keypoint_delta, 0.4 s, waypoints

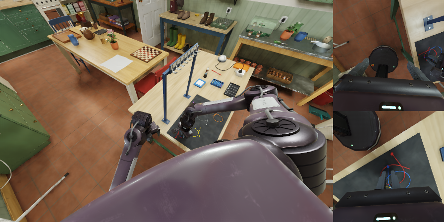R 125 773 318, 0 100 0, -48 0 88, 13. L -102 613 233, 0 100 0, 89 0 46, 110. Base. Camera 792, 0 82 57, 100 0 0

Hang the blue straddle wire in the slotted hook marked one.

R493502490513499508517498510 L500500500500500500500500500 B500500500
